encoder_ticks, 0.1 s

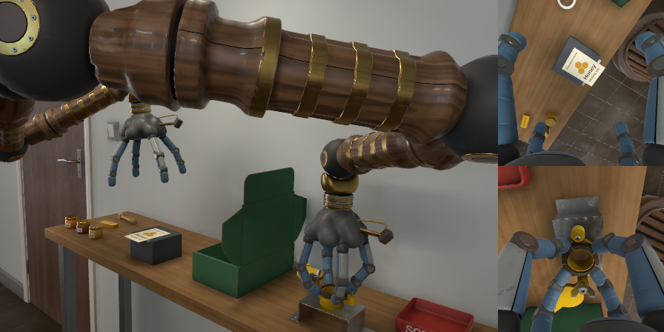R joints 36 84 -105 105 80 -77 -77, 632 -105 936, 0 0 -100, -85 53 0, 51, tips 0 -36 178, 35 1 178, -1 35 178, -36 0 178. L joints -83 -64 106 137 83 -112 127, 423 462 1110, 9 -8 -99, 5 -99 9, 195, tips 0 110 179, 110 0 179, 0 -110 179, -110 0 179. Torso joints 403. Base. Camera 31 -684 1317, 54 83 -15, 84 -54 3
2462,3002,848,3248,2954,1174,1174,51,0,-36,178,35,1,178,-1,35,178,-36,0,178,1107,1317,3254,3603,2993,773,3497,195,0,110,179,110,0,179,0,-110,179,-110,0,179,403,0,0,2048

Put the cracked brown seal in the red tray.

2461,3002,848,3248,2954,1173,1175,36,0,-17,169,6,0,164,1,8,164,-7,1,164,1107,1317,3254,3602,2993,773,3497,195,0,110,179,110,0,179,0,-110,179,-110,0,179,402,0,0,2048
